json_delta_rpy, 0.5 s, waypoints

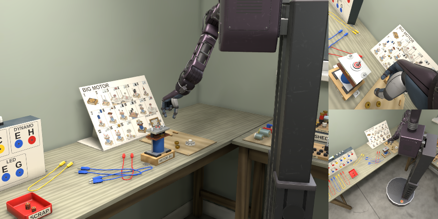R 327 -346 171, 0 0 -100, 95 -30 0, 15, tips 13 20 105, 13 59 106, 6 36 62, -9 34 55, -18 33 50. Base. Camera 84 1118 599, 17 -95 -26, -98 -18 0

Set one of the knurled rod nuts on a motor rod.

{"arm": {"position": {"x": -24.7, "y": -49.6, "z": -108.6}, "rotation": {"roll": 0.0, "pitch": -0.3, "yaw": -4.7}, "thumb": {"thumb_x": -0.1, "thumb_y": 0.1, "thumb_z": 0.0}, "index": {"index_x": -0.1, "index_y": -0.3, "index_z": 0.0}, "middle": {"middle_x": -0.1, "middle_y": 0.0, "middle_z": 0.6}, "ring": {"ring_x": 0.0, "ring_y": 0.0, "ring_z": 0.1}, "little": {"little_x": 0.2, "little_y": 0.0, "little_z": 0.1}}, "base": {"forward": 0.1, "left": 0.1, "turn_left": 0.0}}
